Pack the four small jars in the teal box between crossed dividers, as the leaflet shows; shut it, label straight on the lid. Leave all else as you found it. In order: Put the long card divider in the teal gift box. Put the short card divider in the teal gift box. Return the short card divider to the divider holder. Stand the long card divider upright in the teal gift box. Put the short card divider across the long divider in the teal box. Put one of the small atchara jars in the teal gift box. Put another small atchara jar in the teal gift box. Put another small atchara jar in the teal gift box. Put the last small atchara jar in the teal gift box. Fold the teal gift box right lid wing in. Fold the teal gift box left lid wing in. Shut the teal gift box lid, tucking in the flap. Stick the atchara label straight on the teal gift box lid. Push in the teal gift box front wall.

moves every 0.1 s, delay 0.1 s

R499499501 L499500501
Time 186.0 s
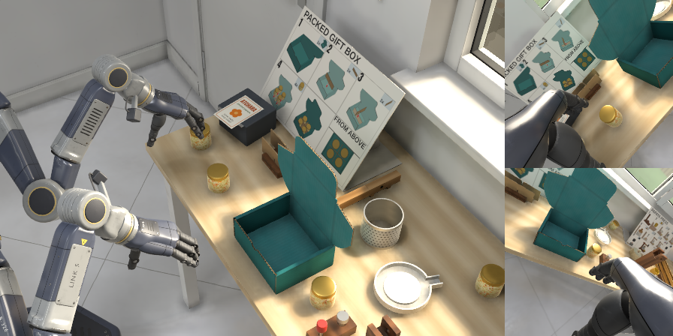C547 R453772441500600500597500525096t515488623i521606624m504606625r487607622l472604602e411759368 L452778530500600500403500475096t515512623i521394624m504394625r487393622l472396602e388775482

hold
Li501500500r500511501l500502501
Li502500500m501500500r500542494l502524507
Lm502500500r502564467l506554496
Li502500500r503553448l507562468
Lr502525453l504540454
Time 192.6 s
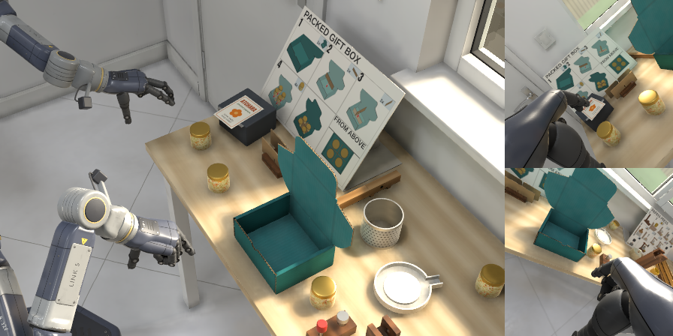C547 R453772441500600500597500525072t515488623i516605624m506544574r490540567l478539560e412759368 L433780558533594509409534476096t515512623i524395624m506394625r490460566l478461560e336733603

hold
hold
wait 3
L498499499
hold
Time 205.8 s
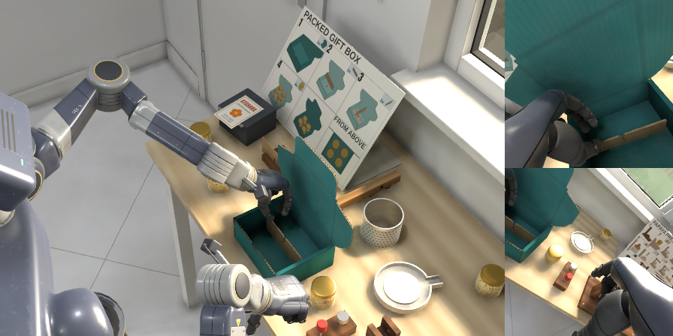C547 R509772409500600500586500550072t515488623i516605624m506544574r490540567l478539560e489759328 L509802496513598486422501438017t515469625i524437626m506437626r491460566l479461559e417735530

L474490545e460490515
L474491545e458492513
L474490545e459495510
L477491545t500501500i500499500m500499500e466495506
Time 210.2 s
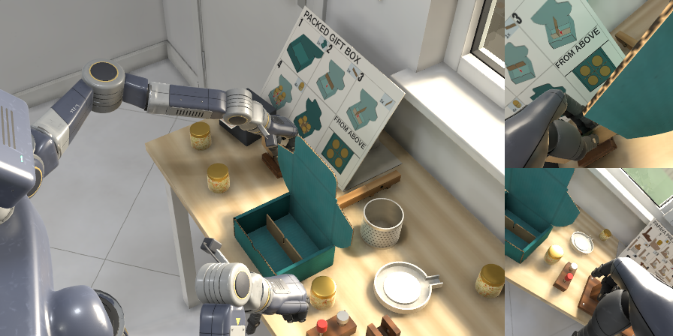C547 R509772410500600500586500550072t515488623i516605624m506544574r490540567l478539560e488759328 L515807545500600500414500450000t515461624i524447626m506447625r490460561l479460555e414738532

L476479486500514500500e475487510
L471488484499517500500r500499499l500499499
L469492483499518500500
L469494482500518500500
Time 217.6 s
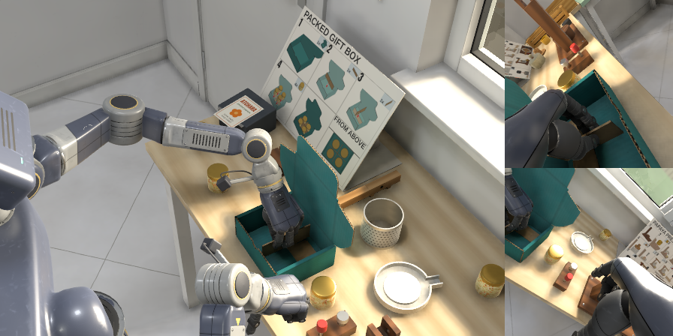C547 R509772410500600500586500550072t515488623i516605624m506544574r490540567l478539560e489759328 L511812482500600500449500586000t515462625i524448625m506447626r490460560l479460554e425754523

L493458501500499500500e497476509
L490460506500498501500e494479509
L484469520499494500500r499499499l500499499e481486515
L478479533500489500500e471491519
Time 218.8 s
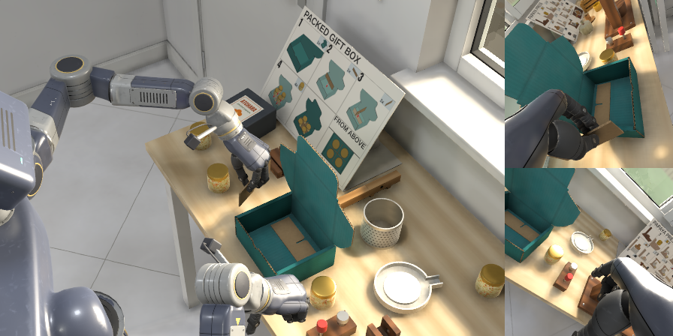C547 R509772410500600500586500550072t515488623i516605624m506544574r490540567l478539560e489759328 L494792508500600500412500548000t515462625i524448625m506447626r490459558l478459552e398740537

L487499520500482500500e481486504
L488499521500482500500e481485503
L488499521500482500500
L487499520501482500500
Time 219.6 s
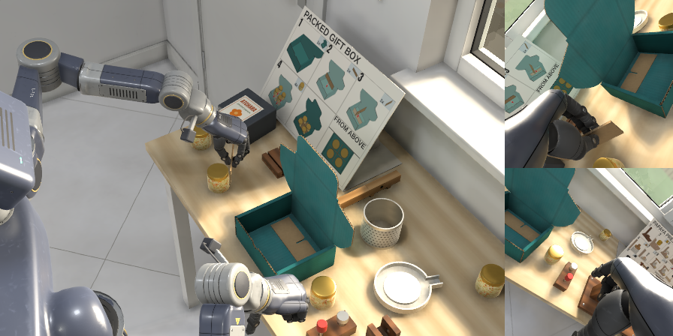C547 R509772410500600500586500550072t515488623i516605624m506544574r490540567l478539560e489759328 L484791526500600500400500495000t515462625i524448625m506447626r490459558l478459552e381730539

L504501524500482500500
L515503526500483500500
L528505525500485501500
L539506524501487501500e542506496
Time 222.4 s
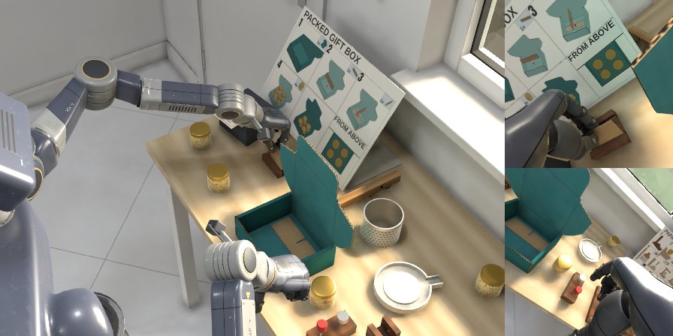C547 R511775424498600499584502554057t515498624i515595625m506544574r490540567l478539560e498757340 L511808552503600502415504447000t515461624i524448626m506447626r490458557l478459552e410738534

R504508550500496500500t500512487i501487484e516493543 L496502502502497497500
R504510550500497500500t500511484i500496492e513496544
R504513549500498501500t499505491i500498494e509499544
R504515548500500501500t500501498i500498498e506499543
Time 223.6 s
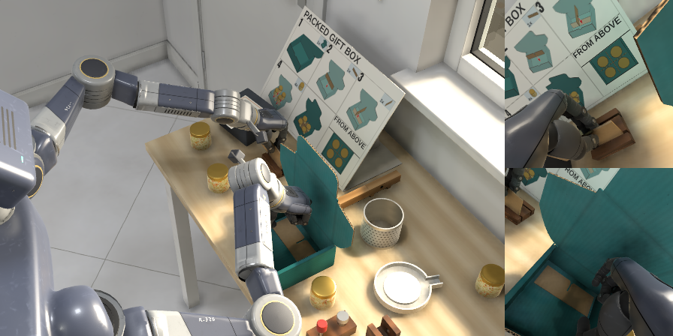C547 R515800484493600495586509550032t515515608i516579609m506544574r490540566l479539560e503757394 L510810553507600505417508444000t514461624i524448626m506447626r490458557l478459552e409739534

R504530501 L499499498500500500500
R502517500
R501505499
hold
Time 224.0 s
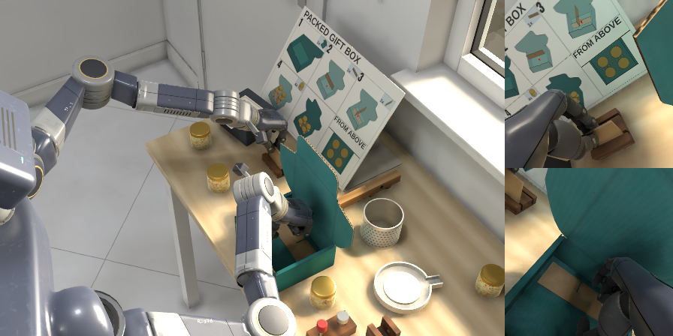C547 R516811486493600495586509550032t515514608i516579609m506544574r490540566l479539560e501762395 L510810553507600505418509444000t514461624i524448626m506447626r490458557l478459552e408739534

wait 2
L500499499
R499499498
hold
R499499498
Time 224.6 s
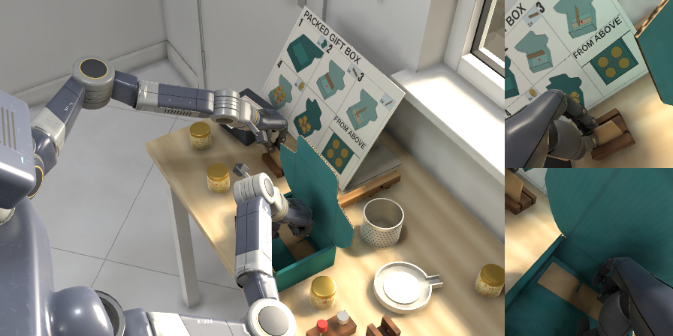C547 R516811485493600496586508550032t515514608i516579609m506544574r490540566l479539560e501762395 L510810553507600505418509444000t514461624i524448626m506447626r490458557l478459552e408739534

hold
hold
R500511499 L499501498
R502523498 L499502498500500499500
R502526498 L499503498
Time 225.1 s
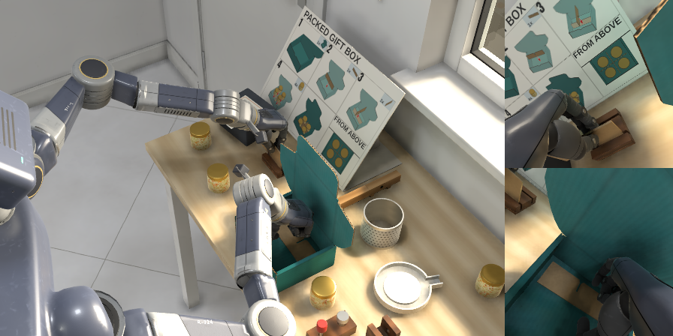C547 R516815485493600496586509550032t515514608i516579609m506544574r490540566l479539560e500765394 L510810553508600505418509444000t514461624i524448626m506447626r490458557l478459552e408739534

R502523498e496508501 L499503499
R501517499e498503502 L499504499499500499500
R501511499 L499504499498500498500
R500507499 L499504500498500498500
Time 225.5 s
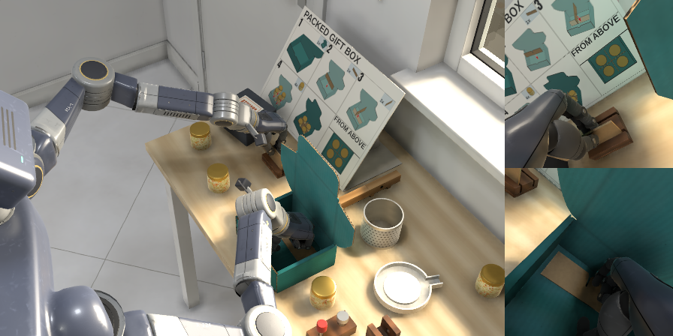C547 R517824485493600496586509550032t515514608i516579609m506544574r490540566l479539560e499767394 L510812553509600504418509444000t514461624i524448626m506447626r490458557l478459552e408741534

R499507499 L499505500498500499500
hold
Lt500494498i499504499
R496500496 L499499499t500498499i500501499m500501499
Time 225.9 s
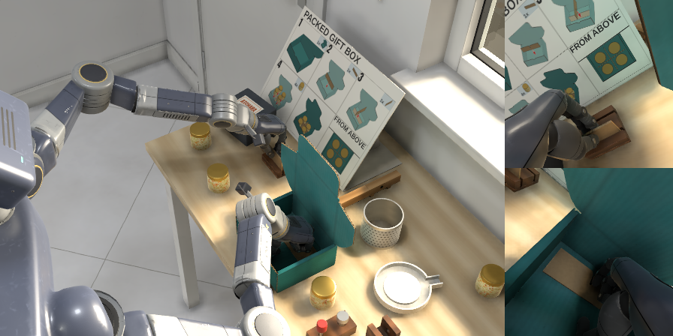C547 R517826485493600496586508550032t515514608i516579609m506544574r490540566l479539560e499768394 L510814553510599501418509444000t514461624i524448626m506447626r490458557l478459552e407742534

R492500495i500501500 Lt500501500i500499500m500499500
R491500494 Lt500502500i500497500m500497500
R490500494 Lt500503500i500496500m500496500
R490500494 Lt500504500i500495500m500496500
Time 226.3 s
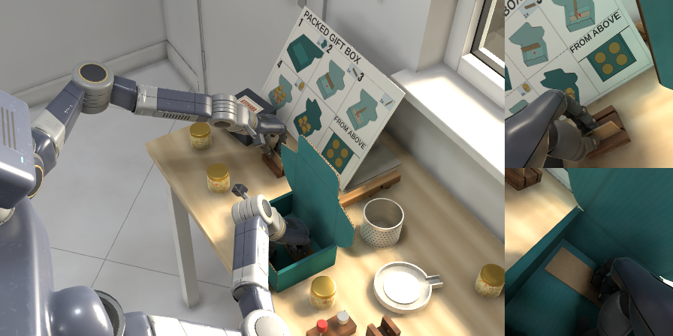C547 R515826483493600496586508550033t515514608i516580609m506544574r490540566l479539560e499769392 L510814553510599501418509444003t514464625i524447626m506445626r490458557l478459552e407742534

R492499494 Lt500506500i500491500m500493500r500501504l500502502
R495493496 Lt501504500l500502503
R499487499t499497505i499503507 Lr500501503l500501503
R505485500501500498500t499495508i499505509 Li500499500r500502504
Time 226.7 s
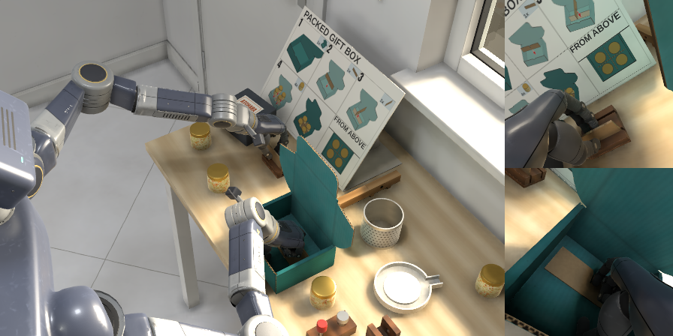C547 R512825482493600496586508550033t515514608i516580609m506544574r490540566l479539560e499770391 L510814553510599501418509444015t514469625i524439626m506439626r490459560l478460554e407742534

R510487500502501496500i500504507 Ll501500502
R513489500503501496500t500498503 Lr500501503
R513490500503500496500t500499501e504494497 Lr500500502
R508494499502500497500t501499501 Ll500500502
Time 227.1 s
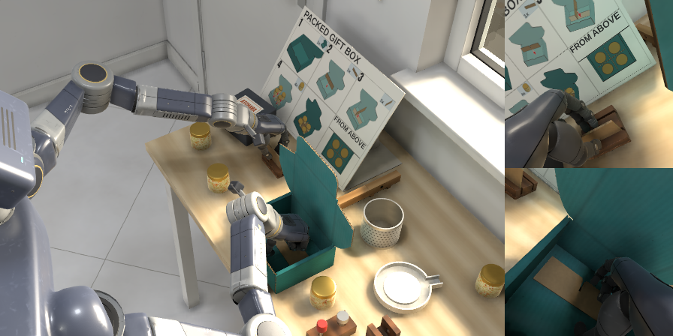C547 R516820482497600498587503549040t514509616i515585617m506544574r490540566l479539560e500768390 L510814553510599501418509444017t515469625i524438626m506438626r490461564l479461557e407742534

Lr500499502
Ll500500502
hold
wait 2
L500499498
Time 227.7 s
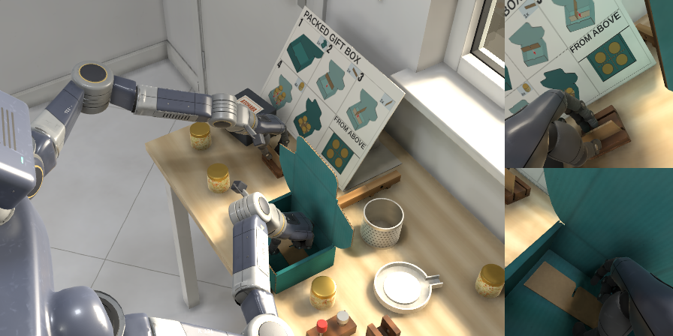C547 R518818482500600500587500549041t515509617i515585617m506544574r490540566l479539560e501767390 L510814553510599501418509444017t515469625i524438626m506438626r490460566l478461559e407742534

hold
hold
hold
R502506500500501499500 L498484499e498491501
R505513501500502499500 L495470500e496481503
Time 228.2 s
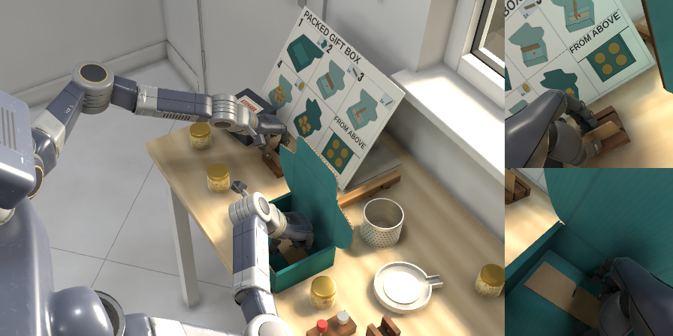C547 R518819483500600500587500549041t515509617i515585617m506544574r490540566l479539560e500767390 L510814553510599501418509444017t515469625i524438626m506438626r490460566l478461559e407741535

R504513500 L485466496
R501510499 L474471489
R500509499 L463475485
R499509499t500502497i500498496 L456478481499500500500t500502500i500498500m500498500e459481507
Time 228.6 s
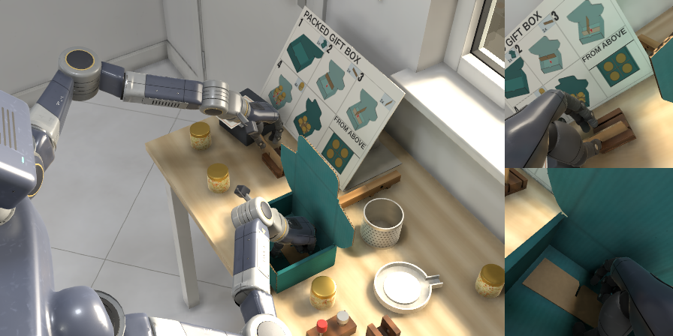C547 R520824483500600500588500548041t515509617i515585617m506544574r490540566l479539560e499769391 L504801552510599502418510444017t515469625i524438626m506438626r490460566l478461559e400734537

R499507499t500503500i500497500m500500499r500500499l500500499 L455480478e462477503
R500508499t500507499i500494499m500500497r500500497l501500497 L457480475500501502500t500501500
R501508499t501507499i500495499 L462479471500503505500e469488499
R501510499m500500497r500500497 L467476468499504506500e475494498
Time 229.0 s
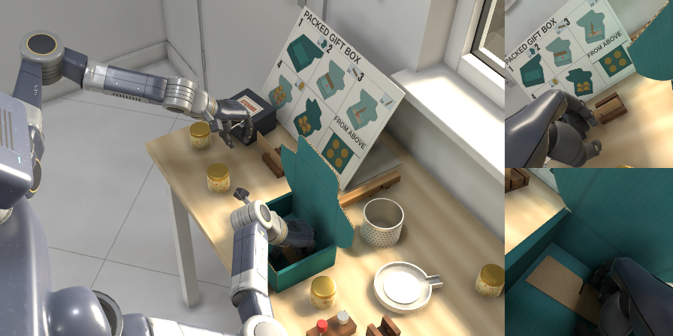C547 R519825483500600500588500548038t514510615i515582616m506544573r490540565l478539559e499769391 L485792542510599502418509444020t515471625i524436626m506436626r490460566l478461559e382724539

Ri500498499m500500497r500500497l501500497 L470476466499504507500e478499499
Rm500500497 L472477468499504506500e484496497
Rt501505500i500499500m500500497r500500497 L483486479499503504500
Rm500500497r500501497l500501498 L494495492
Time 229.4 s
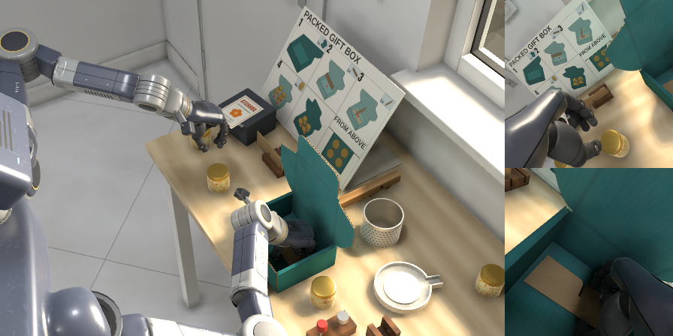C547 R519826483500600500588500548034t514512613i515577614m506544569r490540561l479539555e499770391 L471782528502600501414502449020t515471625i524436626m506436626r490460566l478461559e372722538

Rt501505499i500500499m500500497
hold
Ri500500499m500501498r500501499l500501499
hold
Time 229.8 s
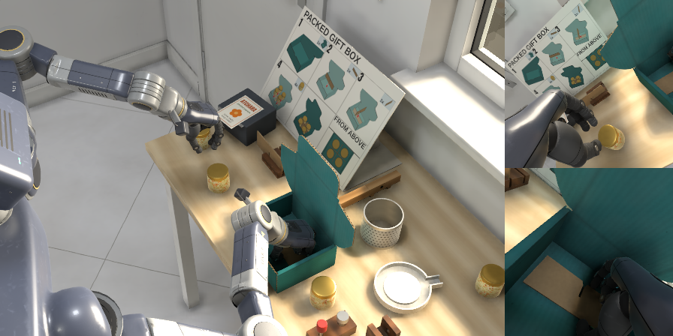C547 R520826483500600500588500548032t514513611i515577612m506544566r490541559l479540553e499770391 L469781527501600500414501450020t515471625i524436626m506436626r490460566l478461559e371721537

hold
Rt501504499i500499499r499501499
hold
hold
hold
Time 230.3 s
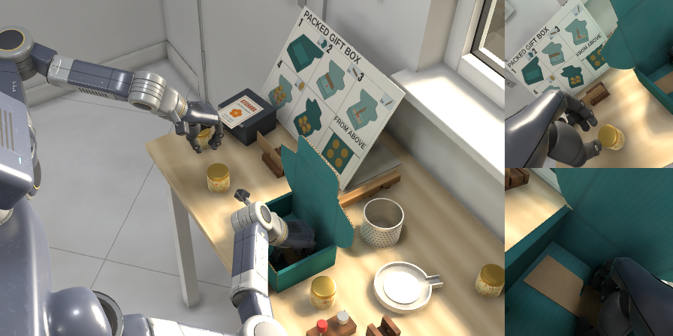C547 R520827483501600500588499548031t514515610i516577611m506545565r490542558l479541553e498770391 L469781527501600500414501450020t515471625i524436626m506436626r490460566l478461559e371721537

R500501498
R500497498
R500494498
R499491498i500499499
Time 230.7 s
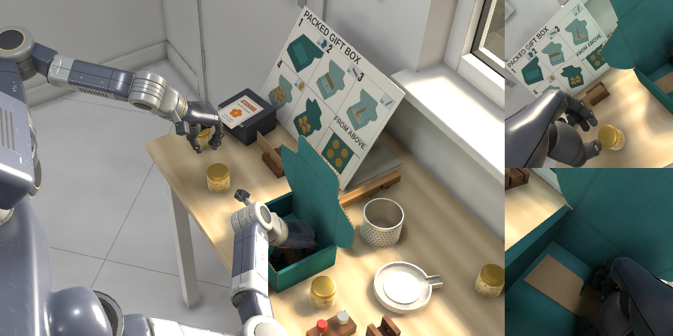C547 R520826483501600500588500548029t515517610i516577611m506545565r490542558l478541553e499770391 L470781527501600500414500450020t515471625i524436626m506436626r490460566l478461559e371721537

R499490499
R499490499
R499489499
R500487499t500502499
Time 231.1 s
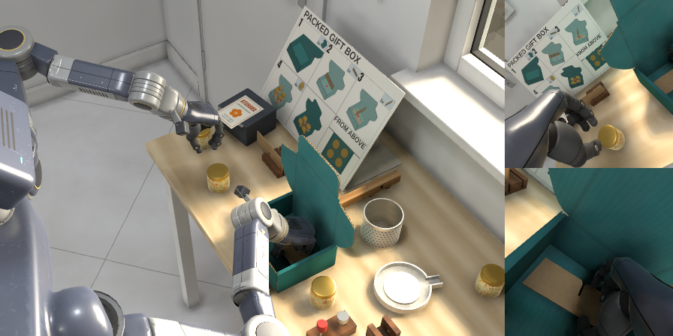C547 R520822483500600500588500548029t515517610i516577610m506545565r490542558l478541553e499768391 L469781527501600500414501450020t515471625i524436626m506436626r490460566l478461559e371721537

R500486499e504491502
R500487499
R500492499
R499497499
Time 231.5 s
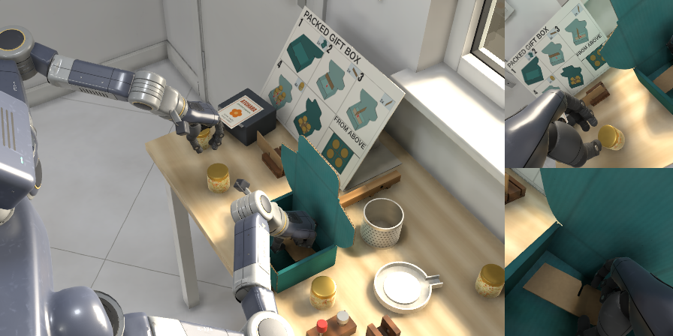C547 R520817483501600500588500548029t515517609i516577610m506545565r490542558l478541553e501766391 L469781527501600500414500450020t515471625i524436626m506436626r490460566l478461559e371721537

hold
hold
R500492499
R500483499
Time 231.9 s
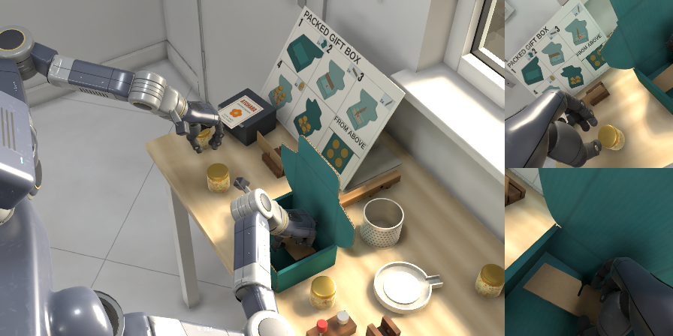C547 R520817483500600500588500548029t515517609i516577610m506545565r490542558l478541553e501766391 L469781527501600500414500450020t515471625i524436626m506436626r490460566l478461559e371721537

R500474498
R499467498
R498459498501500498500e506482501
R497455497503499496500e507480498
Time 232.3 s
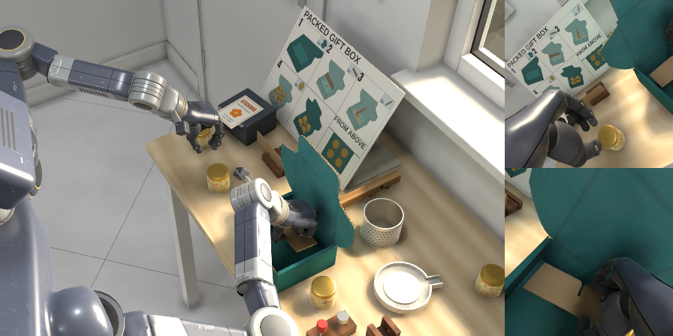C547 R520807483501600500588499548029t515517609i516577610m506545565r490542558l478541553e502762391 L469781527501600500414500450020t515471625i524436626m506436626r490460566l478461559e371721537

R494465495506498491500e506488490
R491479494509498487500
R490488493511497485500
R490493493511497485500
